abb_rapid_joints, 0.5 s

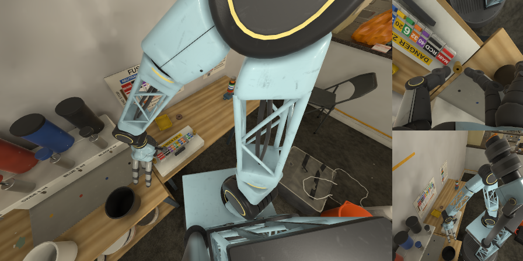R joints -26 13 36 133 -14 37 -89, 290 379 113, 0 0 -100, -95 32 0, 30, tips 0 -28 175, 30 124 157, 0 25 178, -30 124 157. Torso joints 467. Camera 10 193 756, 55 -8 -83, -15 -99 0
MoveAbsJ [-25.9,13.4,36.0,133.2,-13.5,36.6,-89.3], vmax, fine, tool0;
g_MoveTo 30.2;
Set_thumb [0.0,-28.0,175.4];
Set_index [30.3,124.2,156.9];
Set_middle [0.0,25.5,177.7];
Set_ring [-30.3,124.2,157.1];
Set_torso [467.2];

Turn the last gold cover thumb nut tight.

MoveAbsJ [-22.2,14.9,40.3,133.4,-16.6,36.1,-115.1], vmax, fine, tool0;
g_MoveTo 30.4;
Set_thumb [0.0,-28.1,175.4];
Set_index [30.3,124.1,157.1];
Set_middle [0.0,25.6,177.7];
Set_ring [-30.3,124.3,157.1];
